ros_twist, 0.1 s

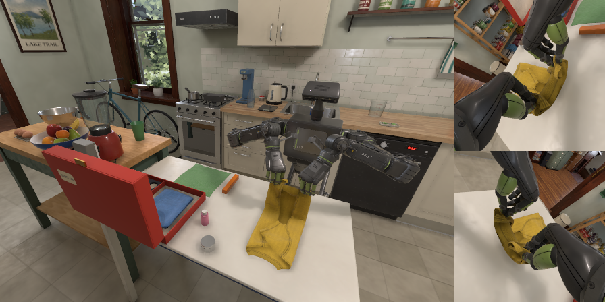R 508 -50 954, -10 1 -99, 82 57 -8, 0, tips 17 40 124, 21 54 127, 3 52 126, -12 47 122, -28 49 109. L 510 68 953, -10 -1 -99, -85 53 8, 0, tips 14 -40 123, 21 -49 125, 6 -51 126, -13 -47 121, -28 -49 109. Base. Camera 1257 132 1469, -77 -45 -45, -51 86 1

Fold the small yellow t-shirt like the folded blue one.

right_twist: {linear: {x: 0.030, y: 0.001, z: 0.047}, angular: {x: -0.02, y: 0.08, z: 0.00}}
right_gripper: {position: 0.000}
right_thumb: {thumb_x: 0.000, thumb_y: 0.000, thumb_z: 0.000}
right_index: {index_x: 0.000, index_y: 0.000, index_z: 0.000}
right_middle: {middle_x: 0.000, middle_y: 0.000, middle_z: 0.000}
right_ring: {ring_x: 0.000, ring_y: 0.000, ring_z: 0.000}
right_little: {little_x: 0.000, little_y: 0.000, little_z: 0.000}
left_twist: {linear: {x: 0.036, y: 0.003, z: 0.057}, angular: {x: 0.00, y: 0.00, z: 0.00}}
left_gripper: {position: 0.000}
left_thumb: {thumb_x: 0.000, thumb_y: 0.000, thumb_z: 0.000}
left_index: {index_x: 0.000, index_y: 0.000, index_z: 0.000}
left_middle: {middle_x: 0.000, middle_y: 0.000, middle_z: 0.000}
left_ring: {ring_x: 0.000, ring_y: 0.000, ring_z: 0.000}
left_little: {little_x: 0.000, little_y: 0.000, little_z: 0.000}
cmd_vel: {linear: {x: 0.000, y: 0.000}, angular: {z: 0.00}}
